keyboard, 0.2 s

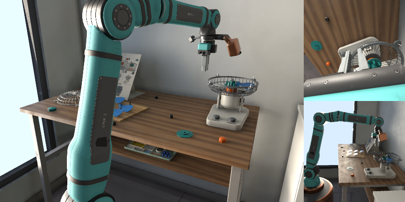R 257 198 1095, 0 100 3, 50 -3 87, 18. Base. Camera 441, 0 32 95, 100 0 0

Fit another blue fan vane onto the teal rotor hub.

> a54 f4 w7 e1
